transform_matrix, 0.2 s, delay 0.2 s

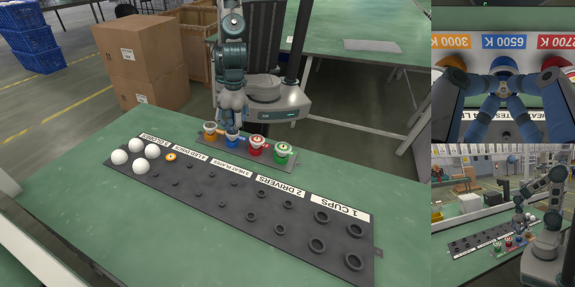R 277 -173 94, 0 0 -100, 97 23 0, 20, tips 0 -19 156, 20 0 156, 0 19 155, -19 0 156. Base. Camera 926 -264 575, -75 3 -66, 7 100 -3
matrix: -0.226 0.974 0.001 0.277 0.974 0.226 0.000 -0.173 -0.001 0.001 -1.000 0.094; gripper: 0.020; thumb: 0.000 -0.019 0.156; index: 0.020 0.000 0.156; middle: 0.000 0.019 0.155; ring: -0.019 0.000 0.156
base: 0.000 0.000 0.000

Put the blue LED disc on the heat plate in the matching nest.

matrix: -0.226 0.974 0.001 0.278 0.974 0.226 0.000 -0.173 0.000 0.001 -1.000 0.086; gripper: 0.005; thumb: 0.000 -0.016 0.155; index: 0.014 0.000 0.153; middle: 0.000 0.014 0.152; ring: -0.012 0.000 0.153
